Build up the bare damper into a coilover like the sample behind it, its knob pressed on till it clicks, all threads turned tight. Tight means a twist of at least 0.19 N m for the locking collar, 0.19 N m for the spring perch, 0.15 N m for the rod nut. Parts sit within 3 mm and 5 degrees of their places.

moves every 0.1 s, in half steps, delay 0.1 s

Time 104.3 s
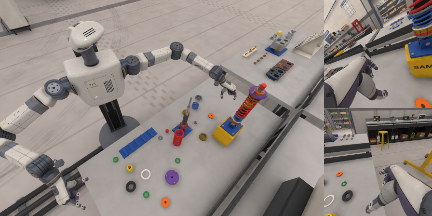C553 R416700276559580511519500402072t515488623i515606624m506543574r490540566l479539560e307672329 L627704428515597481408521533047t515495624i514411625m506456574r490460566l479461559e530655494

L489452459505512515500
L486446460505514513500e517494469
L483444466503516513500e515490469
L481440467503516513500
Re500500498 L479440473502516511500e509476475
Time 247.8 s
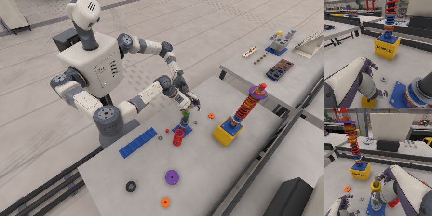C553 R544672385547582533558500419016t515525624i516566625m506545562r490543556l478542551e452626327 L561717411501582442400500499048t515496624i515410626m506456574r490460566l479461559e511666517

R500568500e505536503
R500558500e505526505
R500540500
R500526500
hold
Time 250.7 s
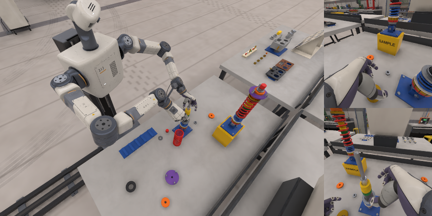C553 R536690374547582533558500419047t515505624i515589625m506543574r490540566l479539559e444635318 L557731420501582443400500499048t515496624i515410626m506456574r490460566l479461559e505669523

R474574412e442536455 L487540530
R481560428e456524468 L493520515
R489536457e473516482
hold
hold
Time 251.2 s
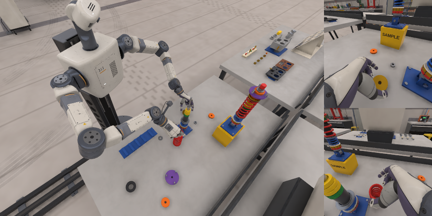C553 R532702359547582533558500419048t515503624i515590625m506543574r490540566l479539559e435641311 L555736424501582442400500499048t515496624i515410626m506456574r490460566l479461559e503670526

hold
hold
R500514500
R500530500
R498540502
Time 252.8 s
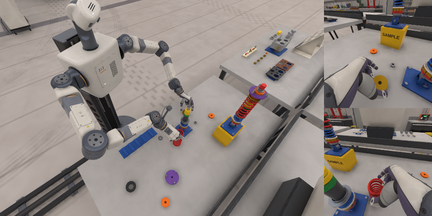C553 R532712360547582533558500419040t515509624i515585625m506543574r490540566l479539559e435648312 L555736424501582442400500499048t515496624i515410626m506456574r490460566l479461559e503670526

Ri500495500
Rt500500501i500499500
Rt500504500i500495500m500500499r500500499l500500499
Rt501509499i501490499m500500497r500500497l500500497
Rt501512499i501488499l501500497
Rm500500497r500500497
Rt501512499i501487499m500500497r500500497l501501498
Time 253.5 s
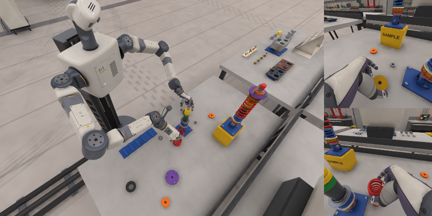C553 R532712360547582533558500419034t515513624i515581625m506543572r490540563l479539557e435648312 L555736424501582442400500499048t515496624i515410626m506456574r490460566l479461559e503670526

Rm500500497l500500498
Rm500500497r500500497l500500498
Ri501488499m500500497l500500498
Rm500500497r500501497l500501498
R498488502e500488498
R498468502m500500497r500501498l500501498e501474496
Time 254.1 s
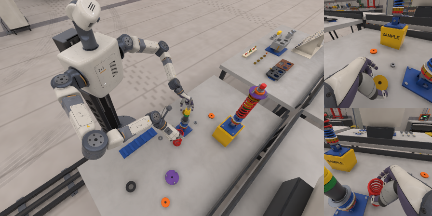C553 R532711360547582533558500419034t515513624i515580625m506544566r490541559l479540553e435648312 L555736424501582442400500499048t515496624i515410626m506456574r490460566l479461559e503670526

R497442505e499462494
R493422513e496456491
R487402520m500501499r500501499l500501499e497448493
R482384527e497436493
R481370533e498426498 Le500500500
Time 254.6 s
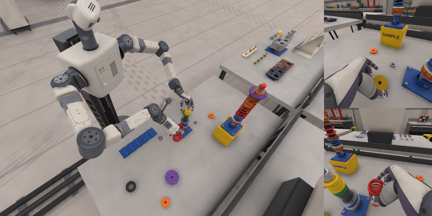C553 R530692363547582533558500419035t515513624i515580625m506544563r490542557l478542551e435636310 L555736424501582442400500499048t515496624i515410626m506456574r490460566l479461559e503670526

R480364535m500501500r499501499e501424504 L500500500
R482360535e499422506
R484360535e501422513
R486362536e500420516
R490362537e505424524
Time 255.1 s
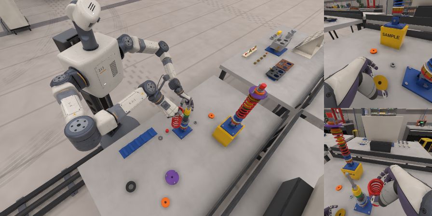C553 R526659371547582533558500419035t515513624i515580625m506545563r489543556l478542551e435618312 L555736424501582442400500499048t515496624i515410626m506456574r490460566l479461559e503670526

R496360536e506426528
R501362535e507430532
R511362535e512430539
R521364535e516432549
R544374532e528442559
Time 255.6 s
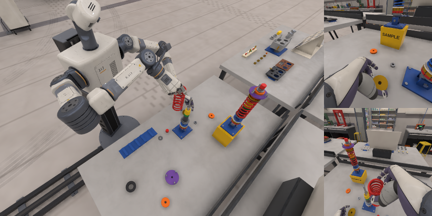C553 R527626380547582533558500419035t515513624i515580625m506545563r489543556l478542551e438600321 L555736424501582442400500499048t515496624i515410626m506456574r490460566l479461559e503670526

R570394528e538456568
R582436518e545478563
R573490512e542502544
R553544503e531524517
R525586499e518540492
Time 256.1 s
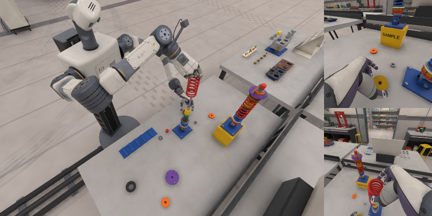C553 R542613385546582533558500419035t515513624i515580626m506545563r489543556l478542551e446595333 L555736424501582442400500499048t515496624i515410626m506456574r490460566l479461559e503670526

R505610497e509550477
R496618499e508552475
R498606500e506546481
R500582502e507538487
R500548502e504524493
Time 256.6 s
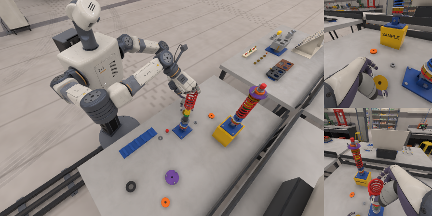C553 R544639384547582533558500419035t514513624i515580626m506545563r489543556l478542551e449606330 L555736424501582442400500499048t515496624i515410626m506456574r490460566l479461559e503670526

R498520500e501510496
Re498500498
hold
Rt503513499
hold
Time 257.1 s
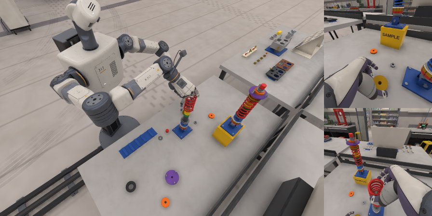C553 R544643384547582533558500419035t514513624i515580626m506545563r489543556l478542551e449609329 L555736424501582442400500499048t515496624i515410626m506456574r490460566l479461559e503670526

R498504502502500498500
R498512502503500497500
R498526500503500497500
R498538498
R500560498
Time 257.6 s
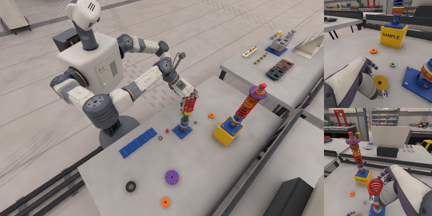C553 R544647385548581534558500419035t516513625i515580626m506545563r489543556l478542551e449611328 L555736424501582442400500499048t515496624i515410626m506456574r490460566l479461559e503670526

R500578500e507536495
R498590502e507542495
R498588502e509544498
R498574500e507540497
R498556500t501512499e503530497
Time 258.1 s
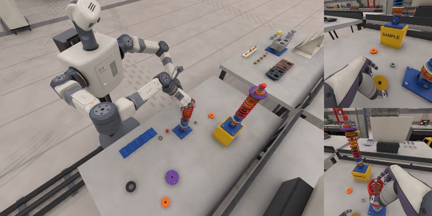C553 R544668385548581534558500419035t516513625i515580626m506545563r489543556l478542551e451622327 L555736424501582442400500499048t515496624i515410626m506456574r490460566l479461559e503670526

R498532500e504518501
Re502508500
hold
hold
hold
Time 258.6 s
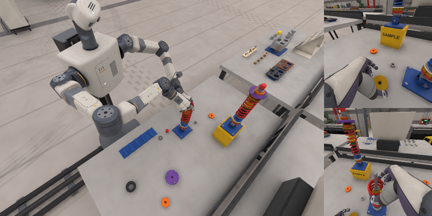C553 R544673385548581534558500419035t515513625i515580626m506545563r489543556l478542551e452625326 L555736424501582442400500499048t515496624i515410626m506456574r490460566l479461559e503670525

R498502498
R497508497
R497516497
R498518498
hold
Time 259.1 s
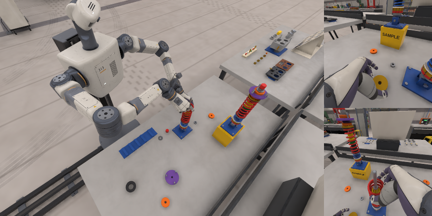C553 R544675384548581534558500419035t515513625i515580626m506545563r489543556l478542551e452626326 L555736424501582442400500499048t515496624i515410626m506456574r490460566l479461559e503670525

R500504500
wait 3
R500500500t500509499i500491499
Rt500503500i500497500
Rt500499500i500501500
Rt500497500i500503500
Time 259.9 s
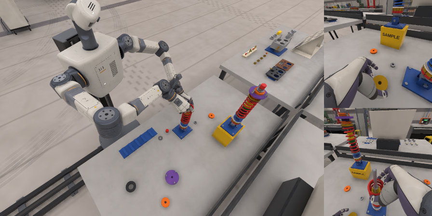C553 R544676384548581534558500419037t515511625i515582626m506545563r489543556l478542551e452627326 L555736424501582442400500499048t515496624i515410626m506456574r490460566l479461559e503670525

R498500500t500495500i500505500
Rt500492500i500508500m500499505r500500503l501498504
Rt500495500i500505500m500498507r500499504l500499503
Rm500498508r500498507l501498506
Rm500500506r500499504l500499503
Rm500500504r500501503l500500503
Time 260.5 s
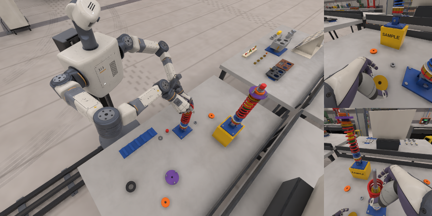C553 R544676384548581534558500419047t515504625i515589626m506543570r490541560l478540555e452627326 L555736424501582442400500499048t515496624i515410626m506456574r490460566l479461559e503670525

Rr500500502l500500502
Rm500500501
Rt500501500r500500502l501500502
Rr500500502
R491498494l501500501e492490492
R473496482r500499501
R456496466
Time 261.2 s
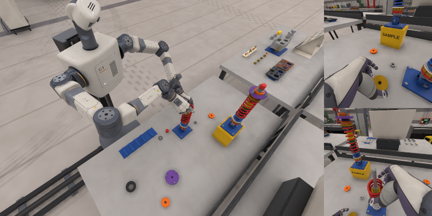C553 R543676383548581534558500419046t515505625i515589626m506543574r490541566l479539559e450626324 L555736424501582442400500499048t515496624i515410626m506456574r490460566l479461559e503670526

R445502453
R437518441t500498500i500502500e441504444
R433536430500502500500e433510442
R429550421500504500500t500499500e422522438
R425560412500504500500e413532440
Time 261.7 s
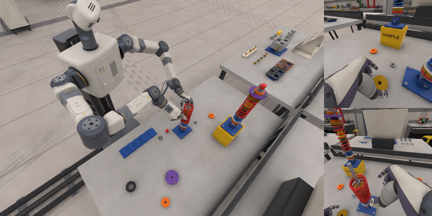C553 R530679372549580534558500418048t515504625i515590626m506543574r490540566l479539560e439626314 L555736424501582442400500499048t515496624i515410626m506456574r490460566l479461559e503670526

R420568407500506502500e404538442
R417570404500506502500e396536444
R419568404500508500500e393534456
R417568404500508500500e389530463
R419568404500508500500e390526472
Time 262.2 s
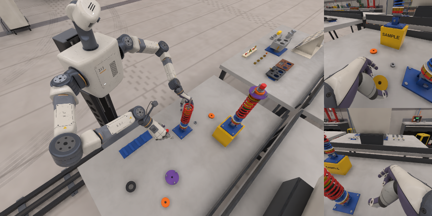C553 R511694349550581532554500416048t515504625i515590626m506543574r490540566l479539560e415635300 L555736424501582442400500499048t515496624i515410626m506456574r490460566l479461559e503670526

R417568404500510502500e392526480
R417568404500512502500e396520487
R418568406500512502500
R419566404500514500500
R417568404500514500500
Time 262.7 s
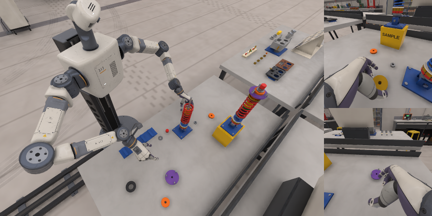C553 R489712324552581527545500411048t515504625i515590626m506543574r490540566l479539560e385642296 L555736424501582442400500499048t515496624i515410626m506456574r490460566l479461559e503670526

R417568404500516502500e421508507
R418568406500516502500e432506510
R420566407500516502500e444504510
R422564409498516502500e451504510
R433554422498514502500e465506509
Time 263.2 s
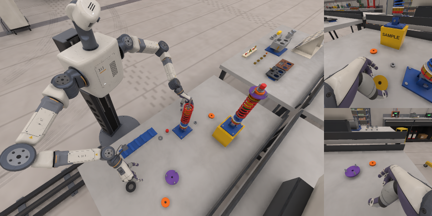C553 R469729300554582520534500406048t515504625i515590626m506543574r490540566l479539560e368643298 L555736424501582442400500499048t515496624i515410626m506456574r490460566l479461559e503670526

R449542442500512500500e478504505
R471524465
R487510485
hold
hold
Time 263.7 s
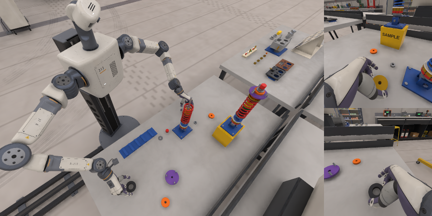C553 R460736290555582516527500404048t515504625i515590626m506543574r490540566l479539560e365644299 L555736424501582442400500499048t515496624i515410626m506456574r490460566l479461559e503670526

hold
hold
R500520500
R500538500e516524500
R500546502e514530501
R500538500e514524501
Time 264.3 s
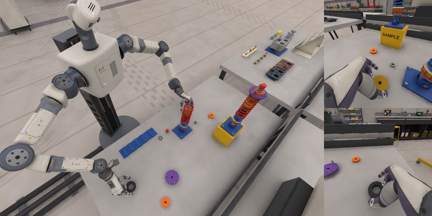C553 R460742290555582516527500404048t515504625i515590626m506543574r490540566l479539560e367647299 L555736424501582442400500499048t515496624i515410626m506456574r490460566l479461559e503670526

R498522500
R500510500
R500502500
Rt500504500i500496500
hold
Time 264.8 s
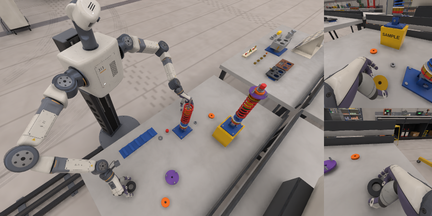C553 R460745290555582516527500404048t515504625i515590626m506543574r490540566l479539560e368649299 L555736424501582442400500499048t515496624i515410626m506456574r490460566l479461559e503670525

Ri500496500
Rt500503500i500496500
Rt500503500i500496500
Rt500503500i500496500
Rt500503500i500496500
Rt500503500i500495500
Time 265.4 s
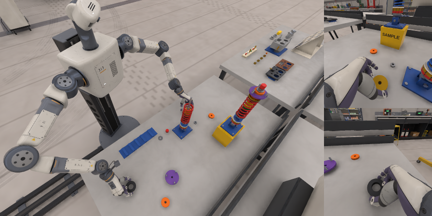C553 R460745290555582516527500404038t515510625i515582626m506543574r490540566l479539560e368649299 L555736424501582442400500499048t515496624i515410626m506456574r490460566l479461559e503670525

Rt500499500i500499500
Rt501504500i501496500m500500499r500500499l500500499
Rt500507499i501494499m500500497r500500497l500500497
hold
Rt500508499i500493499m500500497r500500497l501501497
Ri500492500m500500497r500500497
Rm500500497l501501498
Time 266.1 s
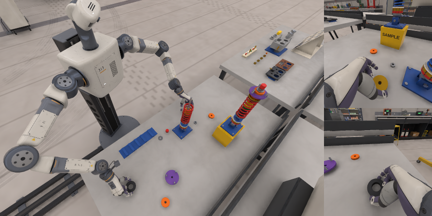C553 R460745290555582516527500404036t515511624i515581625m506543570r490540563l479540556e368649299 L555736424501582442400500499048t515496624i515410626m506456574r490460566l479461559e503670525

Rm500500497r500500497l500500498
R502488502
R507468508m500500497r500501497l500500498
R517448518500498500500
R528436531500496500500
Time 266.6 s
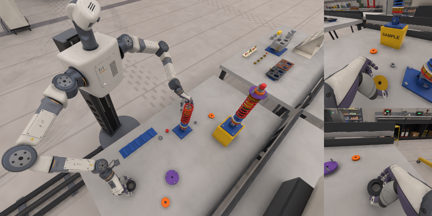C553 R461741291555582516527500404036t515511624i515581626m506544566r490541559l478540553e367648299 L555736424501582442400500499048t515496624i515410626m506456574r490460566l479461559e503670525

R539428545500494500500
R555418559500492500500
R564408571500490500500
R571404577500488500500m500501500r500501499l500501499e539482490
R572402581500488500500e554480489
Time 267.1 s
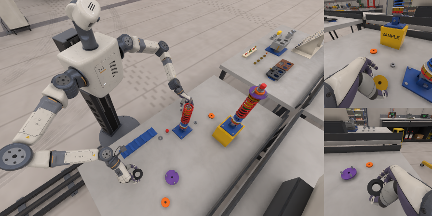C553 R474719306554582520534500406036t515511624i515581626m506544565r490541558l478541552e370643298 L555736424501582442400500499048t515496624i515410626m506456574r490460566l479461559e503670525

R573402579500490500500e560480489
R572402581500490500500e568480490
R573404579500490500500e579476493
R575404580500488500500e589470497
R574404582500488500500e590466499
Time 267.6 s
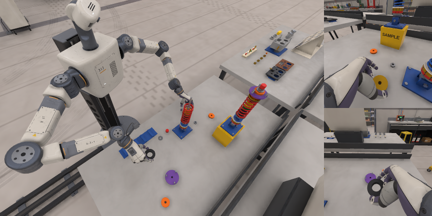C553 R490698324552582523541500409036t515511624i515581626m506544565r490542557l478541552e383639296 L555736424501582442400500499048t515496624i515410626m506456574r490460566l479461559e503670526

R574404582500488500500e596460509
R572406581500490500500e597456513
R574406582500490500500e602450522
R576408582500490500500e598448528
R578408585500490500500e601452536
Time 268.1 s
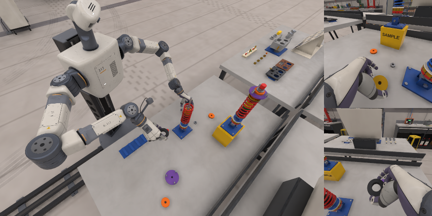C553 R508675344550582528549500413036t515511624i515581626m506544565r490542557l478541552e406629298 L555736424501582442400500499048t515496624i515410626m506456574r490460566l479461559e503670526

R576410584500492500500e597454544
R577412587500492498500e593452551
R579416589500492498500e591448561
R580420591500492500500e589452569
R584426594500492500500e588458577
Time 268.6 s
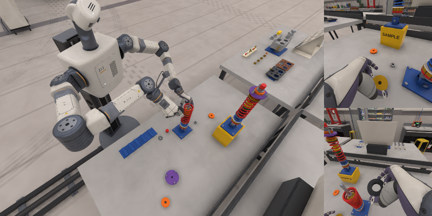C553 R527654365548582532555500417036t515511624i515581626m506544565r490542557l478541552e430616309 L555736424501582443400500499048t515496624i515410626m506456574r490460566l479461559e503670526

R581446589e583470580
R572472581e572482575
R553516559
R530558531500498498500
R510590508
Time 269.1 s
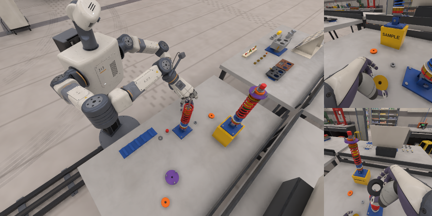C553 R543647384546582533558500418036t515511624i515581626m506544565r490542557l478541552e449610327 L555736424501582442400500499048t515496624i515410626m506456574r490460566l479461559e503670526

R500602498e510550494
R498594498e507544495
R498578500e508536500
R500550502
R500524500
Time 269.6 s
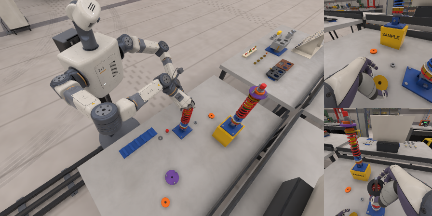C553 R544668385547582533559500419036t515511624i515581626m506544565r490542557l478541552e452621327 L555736424501582442400500499048t515496624i515410626m506456574r490460566l479461559e503670526

hold
hold
hold
R500504500
R502512500
R502520500
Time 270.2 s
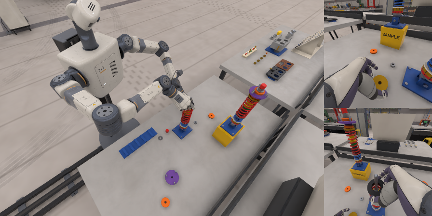C553 R544671385547582533559500419036t515511624i515581626m506544565r490542557l478541552e452624327 L555736424501582442400500499048t515496624i515410626m506456574r490460566l479461559e503670526

R500520500
R500514500
hold
hold
R500500500
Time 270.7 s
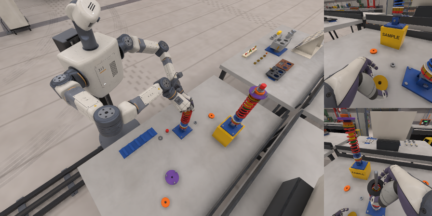C553 R544674385547582533559500419036t515511624i515581626m506544565r490542557l478541552e452625327 L555736424501582442400500499048t515496624i515410626m506456574r490460566l479461559e503670525

hold
Rt500504500i500496500
Rt501500500i500499500
Rt500498500i500502500
Rt500496500i500504500
Rt500492500i500509500m500500502r500500502l500500502
Rt500494500m500499505l501498503
Rt500497500i501504499m500500506r500499506l501497503
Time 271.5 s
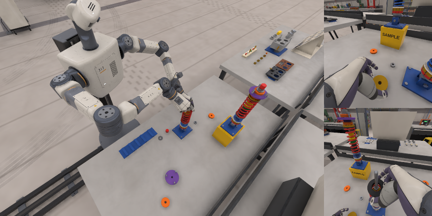C553 R544674385547582533559500419044t515507624i514586626m506544565r490542557l478541552e452625327 L555736424501582442400500499048t515496624i515410626m506456574r490460566l479461559e503670526

Rm500500506r500499504l501498503
Rm500500504r500500504
Rm500500503r500500502l500500502
Rr500500502l500500502
Rm500500501r500500502
Rl500500502
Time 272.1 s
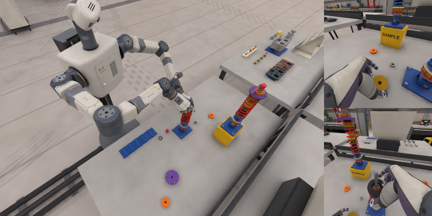C553 R544674385547582533559500419048t515503624i515590625m506544574r490541565l479539558e452625327 L555736424501582442400500499048t515496624i515410626m506456574r490460566l479461559e503670526

R497500497r500499501 L500504500
R482498488r500499501 L498520500
R467496474500502500500 L498538500
R454500457500504500500e463492461 L498548498
R453508445502506500500t500502500i500497500e453496453 L500542500t500495500i500504500
R459526427500512500500t500506501i500493501m500500499r500500499e456508458 L500526500
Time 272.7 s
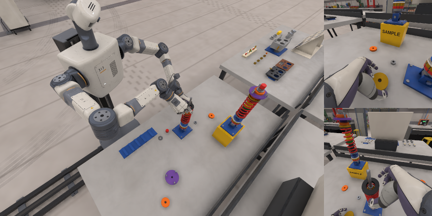C553 R539674380547582533558499418048t515503624i515590625m506544574r490540566l478539559e448625322 L555742424501582443400500499048t515496624i515410626m506456574r490460566l479461559e502673524

R468544415500518502500t500505500i500496500m499500500r499500500e456524458 Li500504500
R473558400500522502500t500505500i500495500m500500499r500500499e452530457 Lt500496500i500504500
R473566390500524500500t500501500i500501500m500500501r500500501e451534461 Lt500496500i500504500
R472570385500524500500e449536462 Lt500496500i500504500
R470572383500524500500t500499500e449534464 Lt500496500i500505500
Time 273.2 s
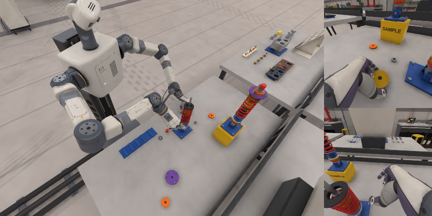C553 R530686356552582525543500410040t515509624i515584625m506544574r490540566l478539559e434632310 L555745424501582442400500499038t515490624i515417626m506456574r490460566l479461559e502675523

R472570383500522500500
R471572381500520500500 Lt500498500i500503500
R471570381500518500500e446534474 Lt500494500i500506500m500500497r500500497l500500498
R473570381500518500500e451530479
R473570381500516500500e455524482 Lt500492499i501507499m500500497r500500497l501500497
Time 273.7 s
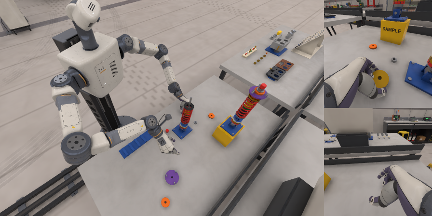C553 R524701330555582517529500404041t515509624i515585625m506544575r490540566l478539559e423638304 L555745424501582442400500499036t515489625i515419626m506456573r490460565l479461559e502675523

R472570383500514500500e462528487 Li501507499m500500497r500500497
R472570383500514500500e465528490 Lm500500497l501499498
R472570383500512500500e471530494 Lm500500497r500500497l500499498
R472570383500510500500e479526495
R473568381498510500500 Lm500500497r500499498l500500498
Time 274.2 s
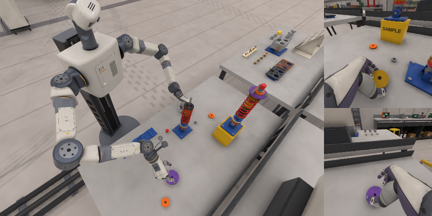C553 R518719301556582510517501401041t515509624i515585625m506544575r490540566l478539559e414645301 L555745424501582442400500499035t515488624i515419625m507456568r490460561l479460555e502675523

R474566386498510500500
R475564392
R480548416500504500500e503522505 Lr500499498l500499499
R486532442500504500500
R494516472
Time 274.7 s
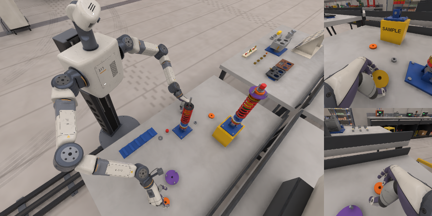C553 R511734274557582506511500401041t515509624i515585625m506544575r490540566l478539559e411652301 L555745424501582443400500499035t515488624i515419625m507456565r490459558l479460553e502675523

hold
R500500500
hold
hold
L500478498
L498456498
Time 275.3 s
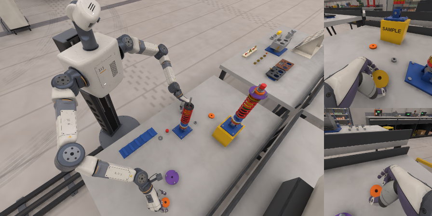C553 R510736270557582506510500400041t515509624i515585625m506544575r490540566l478539559e412653301 L555744424501582443400500499035t515488624i515419625m507456565r490458557l478459552e502675523

L499430494
L496416489
L496392483500502500500e518450512
L493374478e523442509
L491362474500504500500
